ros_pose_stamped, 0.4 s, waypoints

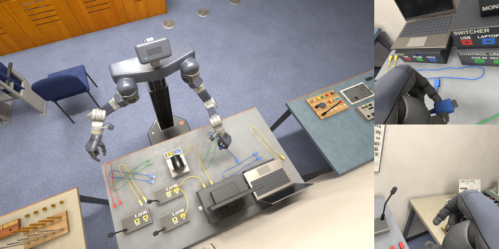R 412 -471 429, 47 -3 -88, 60 -72 34, 16, tips 15 25 124, 15 69 126, 6 44 74, -10 40 66, -21 39 60. L 558 257 201, 6 -18 -98, -78 -63 6, 7, tips 16 -31 124, 16 -62 125, 7 -45 63, -10 -43 56, -22 -42 51. Base. Camera 864 -130 1477, -40 16 -90, 38 93 0
right_pose: {position: {x: 0.4119, y: -0.4715, z: 0.4291}, orientation: {x: 0.901, y: 0.360, z: 0.220, w: 0.103}}
right_gripper: {position: 0.0159}
right_thumb: {thumb_x: 0.0147, thumb_y: 0.0254, thumb_z: 0.1239}
right_index: {index_x: 0.0151, index_y: 0.0689, index_z: 0.1255}
right_middle: {middle_x: 0.0059, middle_y: 0.0436, middle_z: 0.0740}
right_ring: {ring_x: -0.0098, ring_y: 0.0405, ring_z: 0.0657}
right_little: {little_x: -0.0212, little_y: 0.0393, little_z: 0.0597}
left_pose: {position: {x: 0.5580, y: 0.2565, z: 0.2013}, orientation: {x: 0.899, y: -0.428, z: 0.068, w: 0.067}}
left_gripper: {position: 0.0069}
left_thumb: {thumb_x: 0.0165, thumb_y: -0.0315, thumb_z: 0.1240}
left_index: {index_x: 0.0157, index_y: -0.0621, index_z: 0.1248}
left_middle: {middle_x: 0.0068, middle_y: -0.0447, middle_z: 0.0627}
left_ring: {ring_x: -0.0105, ring_y: -0.0432, ring_z: 0.0558}
left_little: {little_x: -0.0219, little_y: -0.0417, little_z: 0.0512}
base: {forward: 0.0000, left: 0.0000, turn_left: 0.000}

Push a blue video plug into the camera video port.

right_pose: {position: {x: 0.4117, y: -0.4714, z: 0.4291}, orientation: {x: 0.901, y: 0.360, z: 0.219, w: 0.102}}
right_gripper: {position: 0.0153}
right_thumb: {thumb_x: 0.0147, thumb_y: 0.0248, thumb_z: 0.1237}
right_index: {index_x: 0.0149, index_y: 0.0685, index_z: 0.1255}
right_middle: {middle_x: 0.0057, middle_y: 0.0438, middle_z: 0.0743}
right_ring: {ring_x: -0.0098, ring_y: 0.0405, ring_z: 0.0659}
right_little: {little_x: -0.0209, little_y: 0.0393, little_z: 0.0597}
left_pose: {position: {x: 0.5253, y: 0.1970, z: 0.2084}, orientation: {x: 0.791, y: -0.611, z: -0.019, w: 0.016}}
left_gripper: {position: 0.0000}
left_thumb: {thumb_x: 0.0165, thumb_y: -0.0395, thumb_z: 0.1220}
left_index: {index_x: 0.0165, index_y: -0.0541, index_z: 0.1228}
left_middle: {middle_x: 0.0067, middle_y: -0.0446, middle_z: 0.0629}
left_ring: {ring_x: -0.0107, ring_y: -0.0436, ring_z: 0.0555}
left_little: {little_x: -0.0215, little_y: -0.0417, little_z: 0.0512}
